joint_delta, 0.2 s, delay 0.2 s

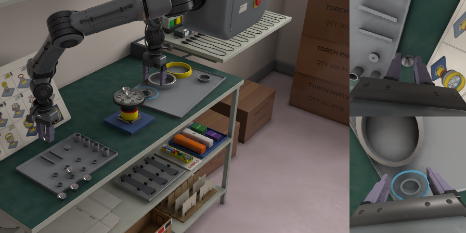R joints 76 26 -125 90 -49 -12 65, 409 -167 66, -1 0 -100, -100 3 1, 84. L joints 71 45 -123 67 -42 4 34, 472 422 40, 1 0 -100, 99 12 1, 30. Torso joints 592. Base. Camera -791 1467 1125, 47 -71 -53, -82 -57 4

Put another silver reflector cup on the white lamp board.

L579549511685427424498496
